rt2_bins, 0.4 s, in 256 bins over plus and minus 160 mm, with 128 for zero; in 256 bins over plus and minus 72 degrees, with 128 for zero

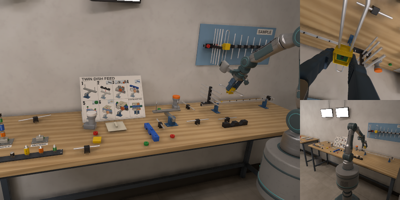R 555 -181 215, 51 -16 -85, 32 95 1, 43. Base. Camera -206 1275 631, 69 -64 -33, -66 -75 5

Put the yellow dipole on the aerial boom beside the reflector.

0 174 99 84 128 128 124 161 128 128 128
